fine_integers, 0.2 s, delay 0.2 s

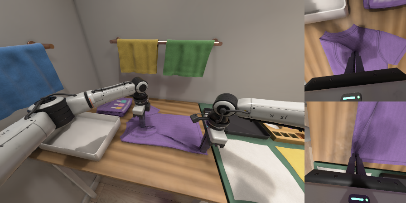R 462 -172 799, 0 -1 -100, 100 -2 0, 5. L 556 143 798, 1 -1 -100, 100 -2 1, 4. Base. Head 10 35. Camera 156 15 1257, 81 14 -57, 18 -98 0
46168,-17218,79914,22342,22000,-25,481,55575,14257,79809,22304,21970,56,447,0,0,0,1768,6110

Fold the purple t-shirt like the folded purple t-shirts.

43306,-17203,79742,22357,22017,-78,647,52638,14379,79652,22346,22006,-15,620,-2,4,-4,1791,6101
